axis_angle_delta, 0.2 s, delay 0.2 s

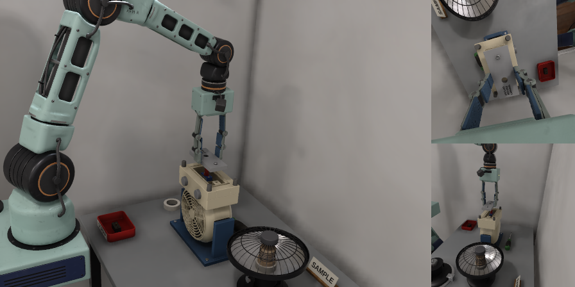R 484 100 285, -1 0 -100, -100 0 1, 51. Base. Camera -111 -945 841, 47 79 -40, 87 -48 7

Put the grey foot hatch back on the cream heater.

position: 0.6 0.1 -0.6; rotation: 0.17 -0.99 0.03 0.7; gripper: 4.2
base: 0.0 0.0 0.0
